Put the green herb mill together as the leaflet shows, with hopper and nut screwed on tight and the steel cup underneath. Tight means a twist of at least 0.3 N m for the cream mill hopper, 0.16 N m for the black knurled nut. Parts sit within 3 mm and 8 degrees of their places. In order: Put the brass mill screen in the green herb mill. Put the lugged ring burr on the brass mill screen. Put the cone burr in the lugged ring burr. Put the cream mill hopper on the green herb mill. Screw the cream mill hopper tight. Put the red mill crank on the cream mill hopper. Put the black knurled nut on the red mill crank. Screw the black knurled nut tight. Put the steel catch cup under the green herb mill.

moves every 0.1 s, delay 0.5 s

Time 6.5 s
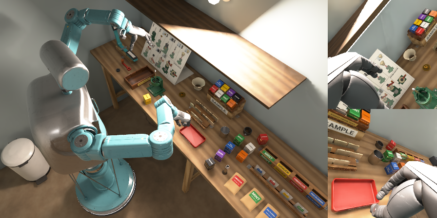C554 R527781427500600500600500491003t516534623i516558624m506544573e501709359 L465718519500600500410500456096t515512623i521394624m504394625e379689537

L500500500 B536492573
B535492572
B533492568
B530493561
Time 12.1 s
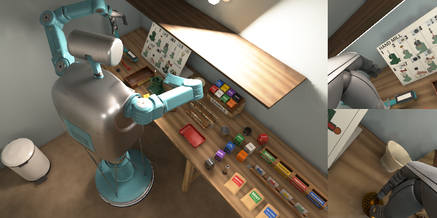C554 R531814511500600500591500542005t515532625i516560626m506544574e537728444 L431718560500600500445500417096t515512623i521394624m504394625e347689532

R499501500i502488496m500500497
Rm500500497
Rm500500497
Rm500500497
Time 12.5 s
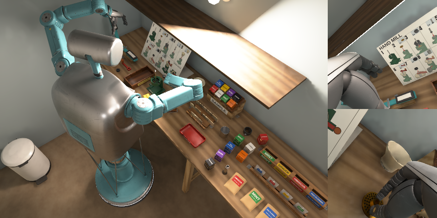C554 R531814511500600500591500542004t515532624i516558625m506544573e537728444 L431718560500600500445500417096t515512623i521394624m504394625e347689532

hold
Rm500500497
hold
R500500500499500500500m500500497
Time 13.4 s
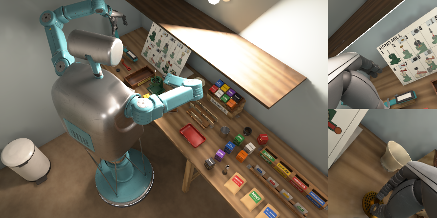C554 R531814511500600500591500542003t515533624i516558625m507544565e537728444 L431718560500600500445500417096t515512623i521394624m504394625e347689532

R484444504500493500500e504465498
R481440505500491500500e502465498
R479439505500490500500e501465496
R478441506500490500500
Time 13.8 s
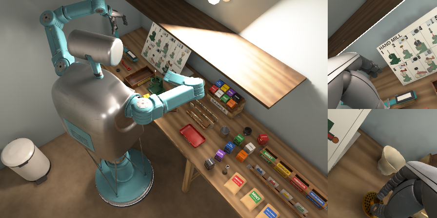C554 R530805511500600500590500544003t515533624i516557625m507545563e539723443 L432718560500600500445500417096t515512623i521394624m504394625e347689532

R474445507499490500500
R468454508499490500500
R458469511500491500500e484482517
R450484513500491500500e478489525
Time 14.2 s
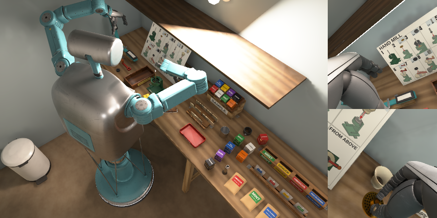C554 R522780513500600500584500554004t515533624i516557625m507545563e541708441 L431718560500600500445500417096t515512623i521394624m504394625e347689532

R446495514500491500500e474495529
R449502513500492501500e473499528
R462508510500494501500
R477511506500496500500
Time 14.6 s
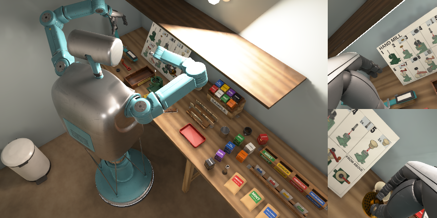C554 R508760517500600500575500566004t515533624i516557625m507545563e536698445 L432718560500600500445500417096t515512623i521394624m504394625e347689532

R490512503
R497509501
R500504500
hold
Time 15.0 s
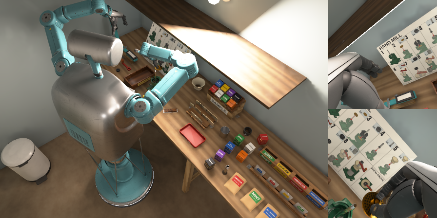C554 R488760522500600500567500574004t515533624i516557625m507545563e526697456 L431718560500600500445500417096t515512623i521394624m504394625e347689532

hold
R500501500501500501500
R501502499503500501500
R502504499504500501500
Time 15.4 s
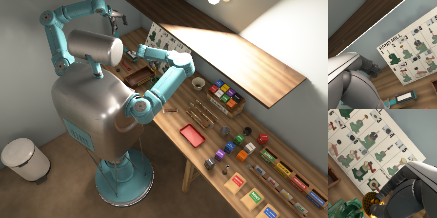C554 R485764523501600500566500575004t515533624i516557625m507545563e524700458 L432718560500600500445500417096t515512623i521394624m504394625e347689532

R501505499503500501500
R500506500
R500506500
R500506500
R500506500
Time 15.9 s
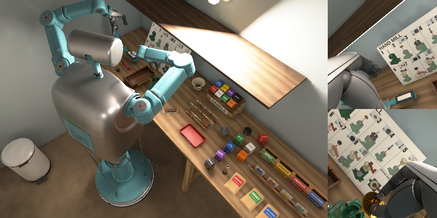C554 R486765522500600502566499575004t515533624i516557625m507545563e526701457 L431718560500600500445500417096t515512623i521394624m504394625e347689532

R500506500
R500506500
R500505500
hold
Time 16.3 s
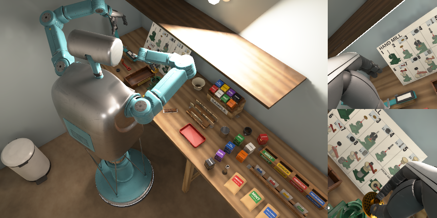C554 R486767522499600504566498575004t515533624i516557625m507545563e526702457 L431718560500600500445500417096t515512623i521394624m504394625e347689532

hold
R500500500
R500504500502500502500
R500510499505500505500
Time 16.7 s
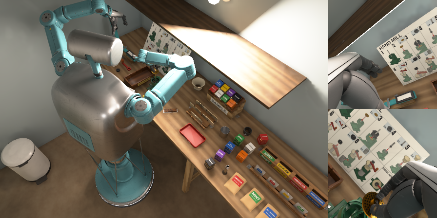C554 R486770522499600504566498575004t515533624i516557625m507545563e526704457 L431718560500600500445500417096t515512623i521394624m504394625e347689532

R502519498509500510500e515516488
R503525498512500514500
R503528498513500515500
R502529497513499515500
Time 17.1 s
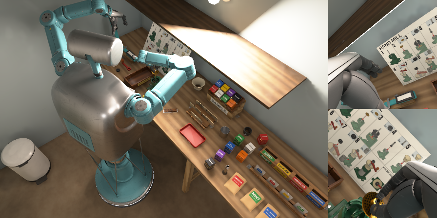C554 R486771523498600505566497575004t515533624i516557625m507545563e526704457 L431718560500600500445500417096t515512623i521394624m504394625e347689532

R501528498510499511500
R500525499506500506500e505522490
R500521500e500514497
R499516500501500501500e499510500
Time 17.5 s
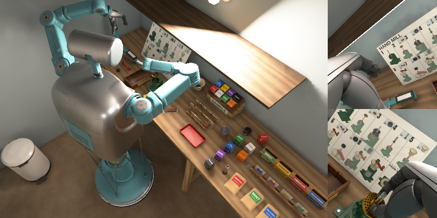C554 R486780522481596521566497575004t515533624i516557625m507545563e534714450 L432718560500600500445500417096t515512623i521394624m504394625e347689532

R499511500
R500506500
hold
hold
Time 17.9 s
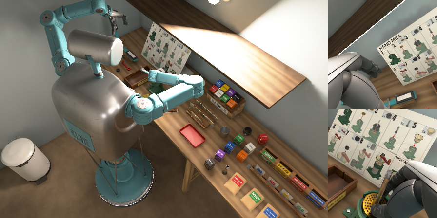C554 R486790522471591530566497575003t515533624i516557625m507545563e537724445 L432718560500600500445500417096t515512623i521394624m504394625e347689532

hold
Rt502509498i501491497
R499500500t501503499i501497499
Rt500499500i500501500
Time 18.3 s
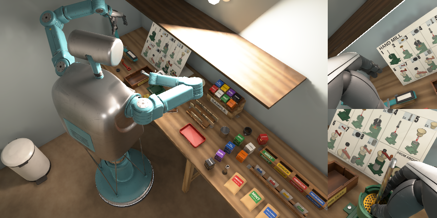C554 R486794522470591530566497575003t515533624i516557625m507545563e537726445 L431718560500600500445500417096t515512623i521394624m504394625e347689532

R499499500t500499500i500501500
R500496500
R500490500t500499500
R501485500
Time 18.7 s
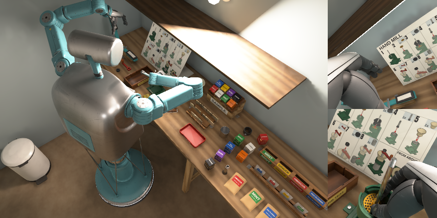C554 R486794522470591530566497575004t515533624i516558625m507545563e537726445 L432718560500600500445500417096t515512623i521394624m504394625e347689532

R503482498
R506482494i499502500m500500502
R513484488t500501500m500498506e511484486
R517486482m500499504e514486479
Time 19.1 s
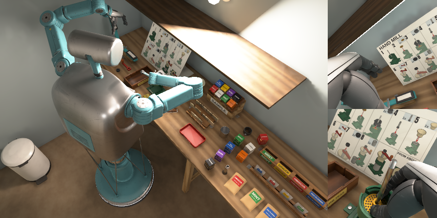C554 R486792522470591530566497575006t515531624i516560626m507545563e537725445 L431718560500600500445500417096t515512623i521394624m504394625e347689532

R516490483t500500501i500501500m500499507e513491479
R512494488
R506497495m499500505
hold
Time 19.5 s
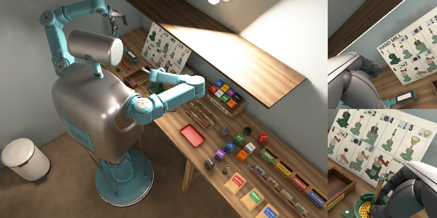C554 R489784520470591530566497575006t515531624i515561626m507544566e540720442 L431718560500600500445500417096t515512623i521394624m504394625e347689532

Rm500500502
hold
Ri500501500
Rt500496500i500507501m500500504
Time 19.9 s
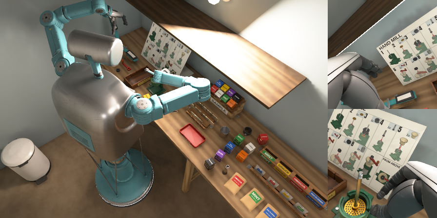C554 R494781514470591530566497575006t515531625i515562626m507543572e545718435 L432718560500600500445500417096t515512623i521394624m504394625e347689532

Rt500483502i500520502m499505522
Rt500468501i503529502m498528543
Rt501464499i506532499m497554544
Rt501473496i506524496m500554526
Ri506513497m503533507
Rt500494498i503507498m503516500
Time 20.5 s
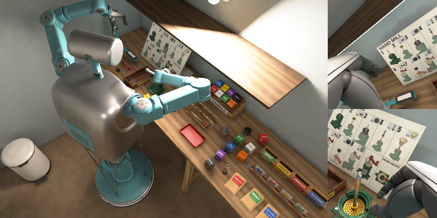C554 R494781514470591530566497575011t515529625i516566626m507543577e545717435 L431718560500600500445500417096t515512623i521394624m504394625e347689532

hold
hold
hold
hold
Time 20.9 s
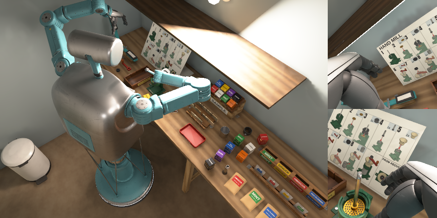C554 R494781514470591530566497575092t515492624i521600626m504596626e545718435 L431718560500600500445500417096t515512623i521394624m504394625e347689532

hold
hold
hold
hold
hold
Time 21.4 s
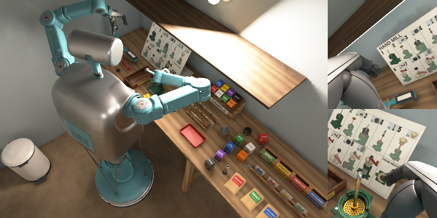C554 R494781514470591530566497575096t515488623i523606624m507606626e545718435 L431718560500600500445500417096t515512623i521394624m504394625e347689532

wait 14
R501500499t500502501i500499500
R507503498t500512502i500494501m500494500
R516506497t500517502i500489501m500489500
R530511496i500486501m500489500
R543516493t500509500i500488500m500489500e511501471
R552517490499501500500t500501500i500497500m500490500
R557514486498503499500t500502500i500497500m500495500
R557507480496506498500t500499500i501500500m500501500
R555499475495509497500t500504500i500498500m500500499e507488468
